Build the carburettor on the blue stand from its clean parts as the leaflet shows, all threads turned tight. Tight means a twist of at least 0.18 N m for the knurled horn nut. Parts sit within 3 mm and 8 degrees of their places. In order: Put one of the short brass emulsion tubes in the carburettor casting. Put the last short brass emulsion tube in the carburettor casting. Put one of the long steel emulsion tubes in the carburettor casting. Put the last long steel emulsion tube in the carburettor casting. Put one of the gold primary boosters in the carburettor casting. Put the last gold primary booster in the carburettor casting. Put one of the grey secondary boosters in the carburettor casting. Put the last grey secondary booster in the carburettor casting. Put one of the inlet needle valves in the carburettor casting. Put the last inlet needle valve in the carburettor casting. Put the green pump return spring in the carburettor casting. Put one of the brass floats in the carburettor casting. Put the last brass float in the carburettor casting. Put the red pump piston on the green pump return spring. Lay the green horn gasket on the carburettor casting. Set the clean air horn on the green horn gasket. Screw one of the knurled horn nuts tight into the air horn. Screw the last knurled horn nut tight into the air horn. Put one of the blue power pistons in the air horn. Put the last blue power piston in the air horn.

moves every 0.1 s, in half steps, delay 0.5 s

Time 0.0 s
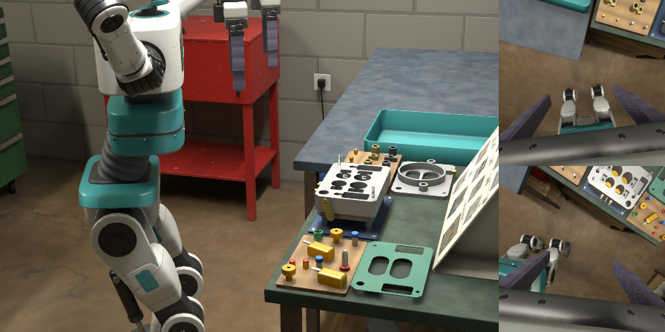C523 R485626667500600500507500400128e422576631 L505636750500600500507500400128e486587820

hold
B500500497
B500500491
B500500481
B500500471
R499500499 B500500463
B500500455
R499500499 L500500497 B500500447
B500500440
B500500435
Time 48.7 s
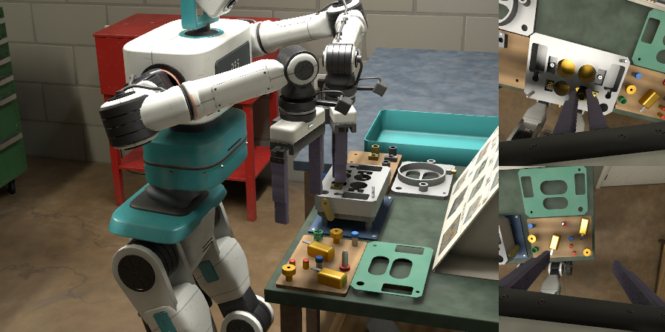C523 R513661578500600500450500413128e442610560 L538677644500600500507500400018e550605718

hold
hold
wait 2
L500490500
L501474502500500500504
L506462512
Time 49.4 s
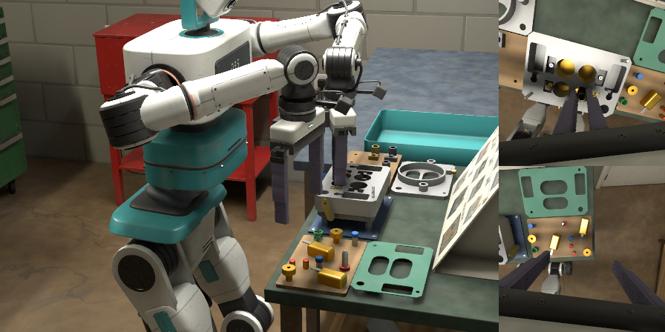C523 R513661578500600500450500413128e442610560 L538678644500600500507500400018e551606718

L511460530
L520468557
L531480583e519482585
L538492597
L538502600
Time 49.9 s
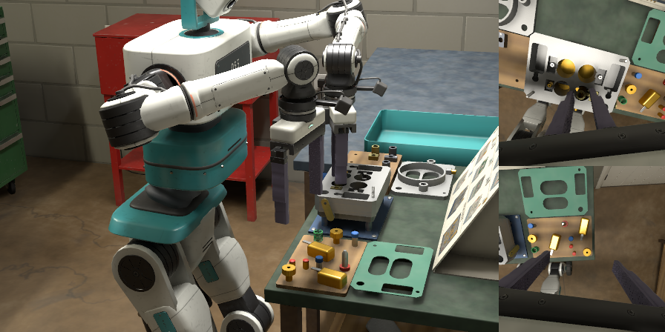C523 R513661578500600500450500413128e442610560 L539676644500600500507500400032e551605719

L538508597
L538512597
L538516600502502499500
L538520600e488514596
L538522597
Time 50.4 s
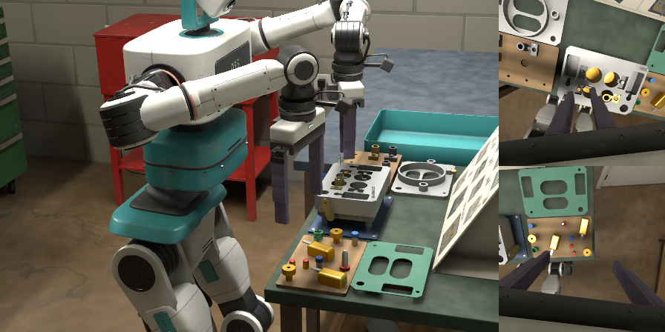C523 R513661578500600500450500413128e442610560 L546668662500600499507499400032e555601737

L538524595
L536530596
L537532594
L533534586
L530538577e467518559
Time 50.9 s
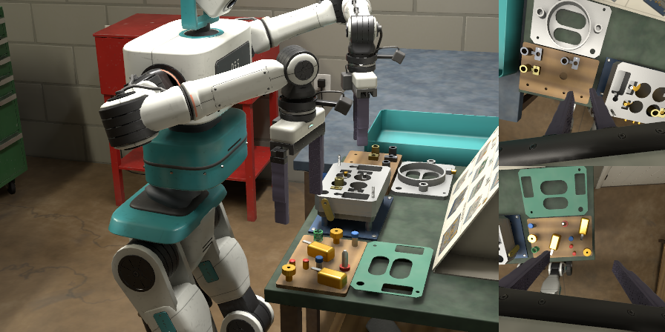C523 R513661578500600500450500413128e442610560 L557672689500600499506499400032e555605765

L521538554
L511530526
L504518507
hold
hold
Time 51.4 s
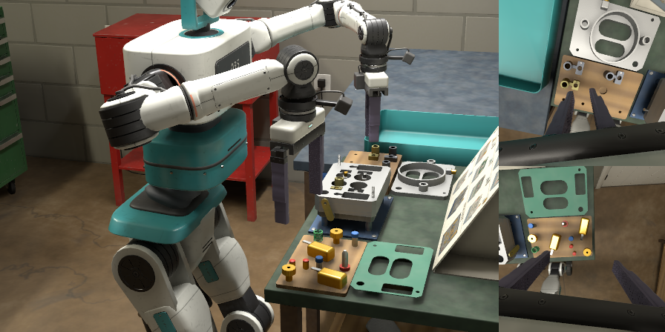C523 R513661578500600500450500413128e442610560 L567680715500600499506499400032e548613788

L500500500
hold
hold
L499508498
L499518498
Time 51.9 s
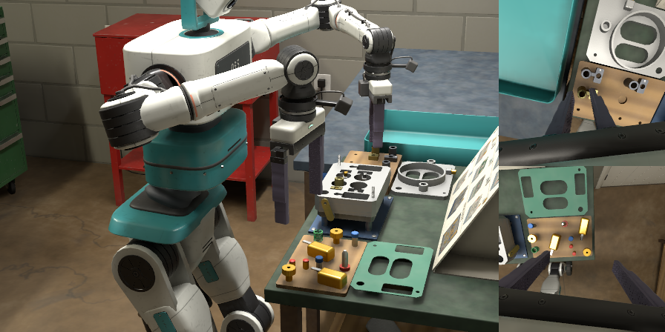C523 R513661578500600500450500413128e442610560 L570687723500600500506500400032e545616794

L498520501
L498516501500502500468
L500508500
hold
hold
L500500500
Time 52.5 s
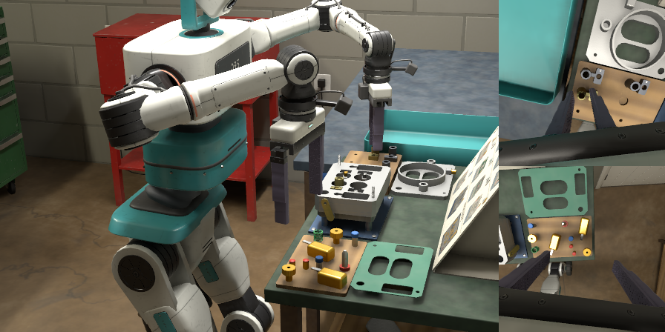C523 R513661578500600500450500413128e442610560 L570690723500600500506500400032e545617793

hold
L500498500
L500488500500506500500
L500472496500516500500
L491460478500546500500
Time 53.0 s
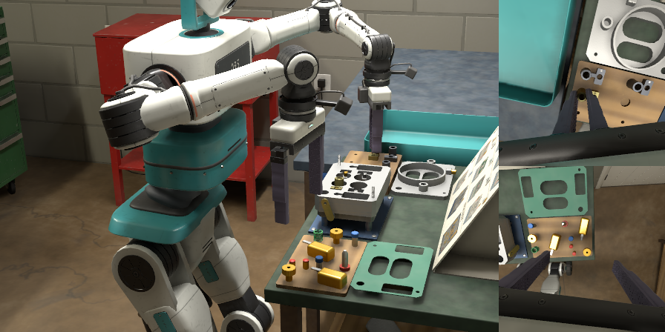C523 R513661578500600500450500413128e442610560 L570691723500600500505500400018e545617794

L483454457500576500500
L478454444500588500500e523474457
L474454432501590502500
L470458428501590502500
L470460423498588501500
L469462422498590501500
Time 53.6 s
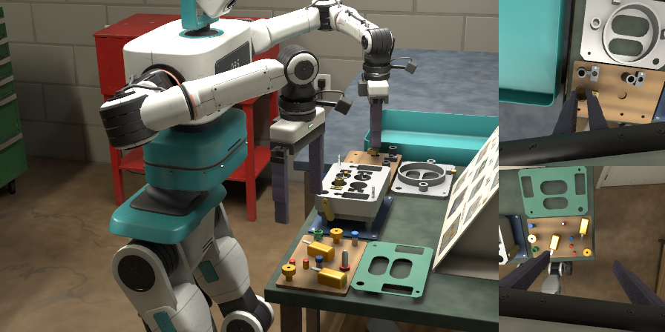C523 R513661578500600500450500413128e442610560 L569686721500600500487500401018e546616792

L468464420500590500500e520476425
L467470418500590500500
L469472417498590501500
L468476420498590501500
L469480422497590499500e504492419
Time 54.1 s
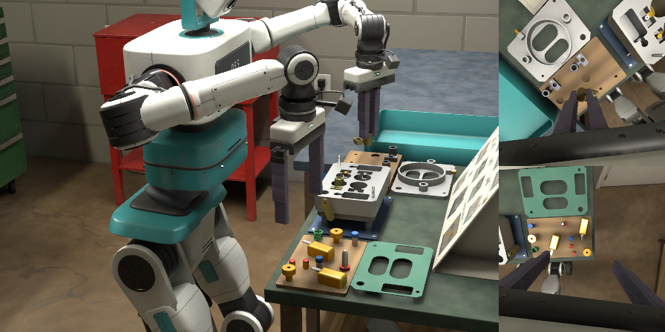C523 R513661578500600500450500413128e442610560 L561673702500600500417500445018e553610777

L469486422497588499500e500496421
L470494423500588500500e497502423
L473506429500590500500e494508427
L476516436497590499500e494516436
L482534451497582499500e497524454
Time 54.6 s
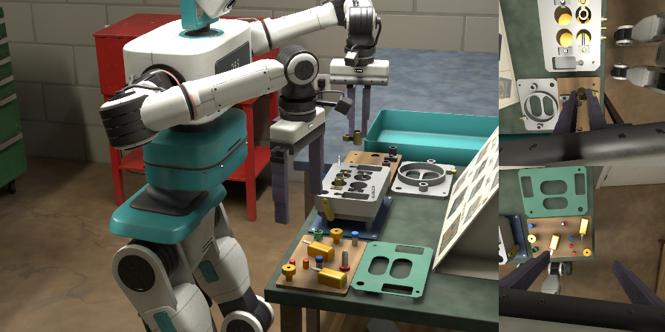C523 R513661578500600500450500413128e442610560 L552665680499600501404499529018e557606754

L487546466498568501500e500530469
L494544483498542501500e502526486
L497532495500518500500
L500516500
hold
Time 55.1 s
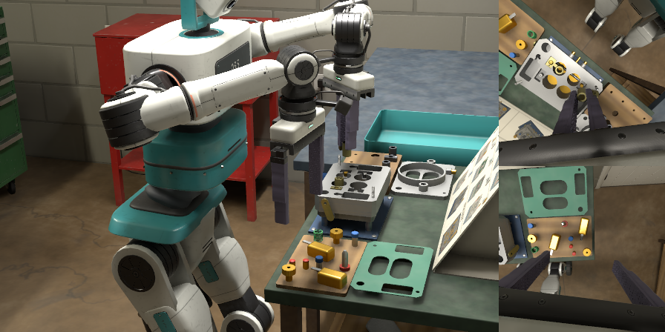C523 R513661578500600500450500413128e442610560 L544665659500600501460499591018e556607732

hold
hold
hold
L500500500
L500502500
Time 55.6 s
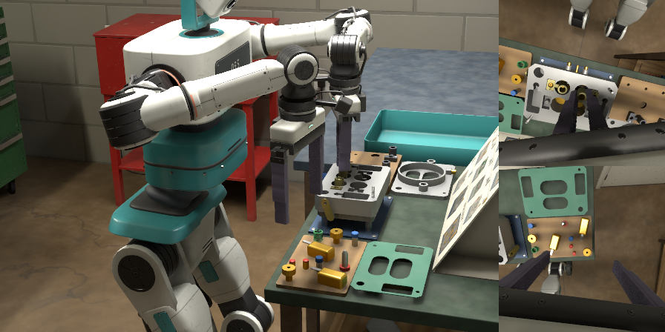C523 R513661578500600500450500413128e442610560 L542674655500600501494499600018e556613728

L500506500
L500510500
L500510500
L500510500
L500510500
L500510500
L500508500
hold
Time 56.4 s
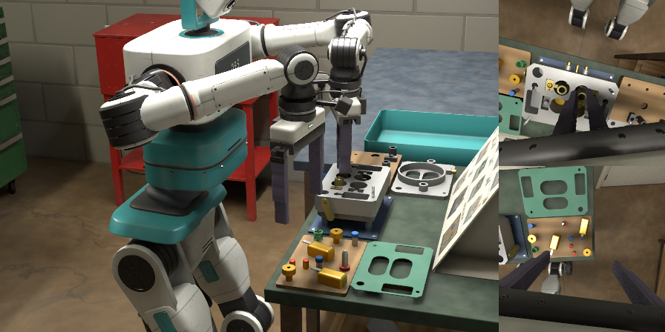C523 R513661578500600500450500413128e442610560 L542676655500600501493499600018e556613728

hold
L500502500500500500510
hold
hold
hold
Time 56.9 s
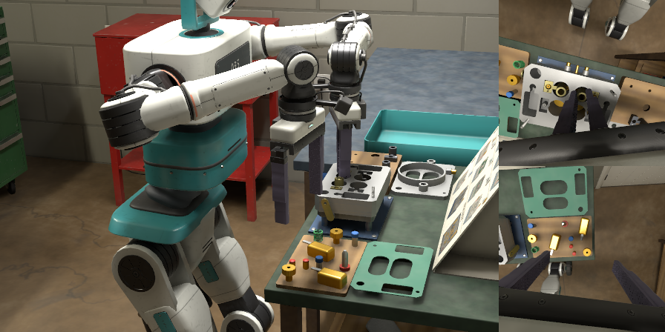C523 R513661578500600500450500413128e442610560 L542678655500600501493499600018e556615728

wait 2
L500494500
L500480500
L502468504498504501504
L510460515497514499500
L522460529499522498500
L534476548500528500500
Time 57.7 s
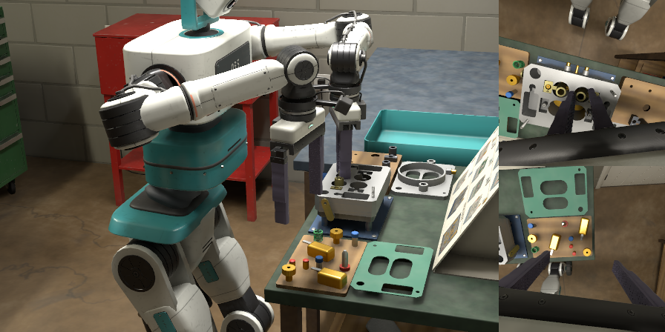C523 R513661578500600500450500413128e442610560 L542678655500600501493499600028e556615728

L545494562501532502500
L553508572500534500500e510508576
L553518574500536500500
L554526576502536499500
L554534576502534499500
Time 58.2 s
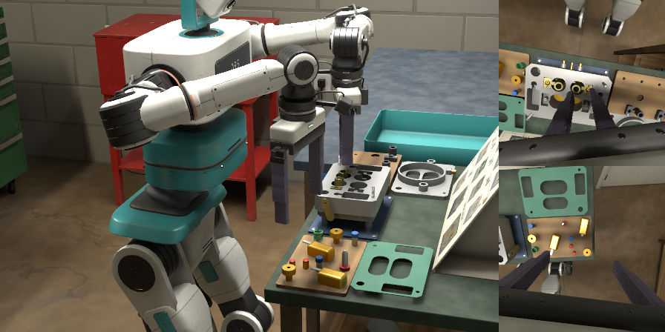C523 R513661578500600500450500413128e442610560 L544670658500600500503500600032e557612732

L553538574500534500500
L549540569500534500500
L543542561500532500500e490518555
L534542548502528499500
L521534528502520499500
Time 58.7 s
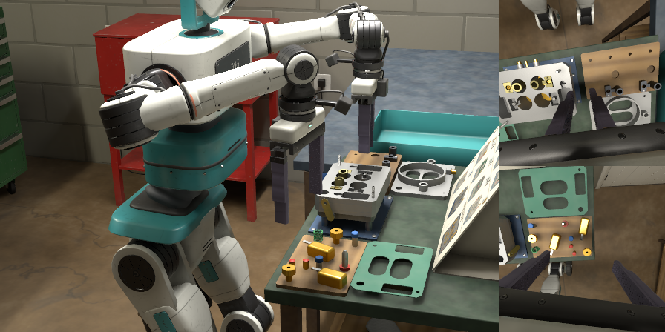C523 R513661578500600500450500413128e442610560 L559673677500600500535500594032e559616752

L507524510500512500500
L503512501
L500502500
hold
hold
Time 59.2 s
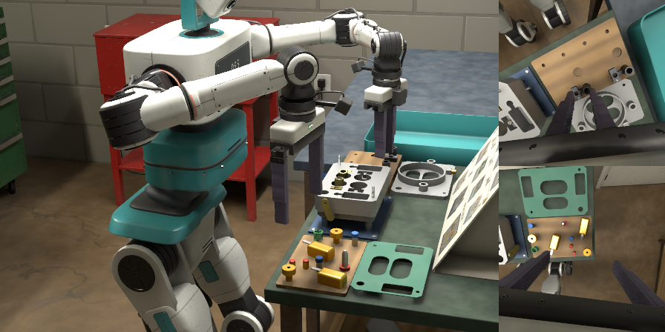C523 R513661578500600500450500413128e442610560 L571684695500600500562500579032e557622769

hold
L500508500
L500516500
L500520500
L500518500500500500468
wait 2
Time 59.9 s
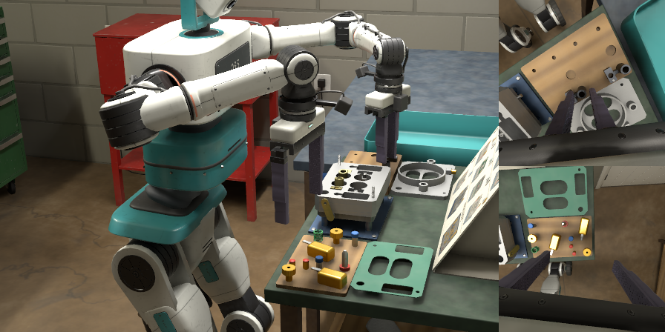C523 R513661578500600500450500413128e442610560 L573687696500600500566500575032e557624770

L500500500
hold
hold
L500498500
L500486500500496500500
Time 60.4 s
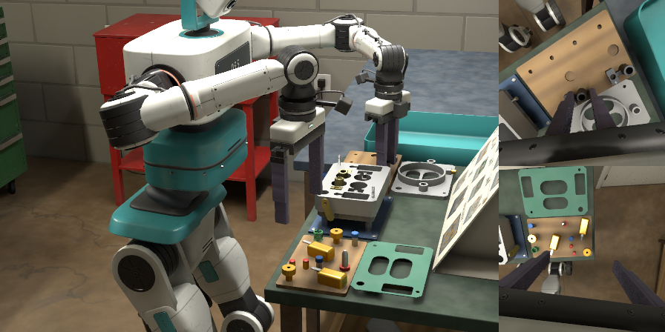C523 R513661578500600500450500413128e442610560 L573691696500600500566500575032e557626770

L499470498500488500500
L494454488500460500500
L490442476500432500500e505468475
L486444464500418500500e507466465
L482456460500412500500e507472461
L479466455500410500500e506476459
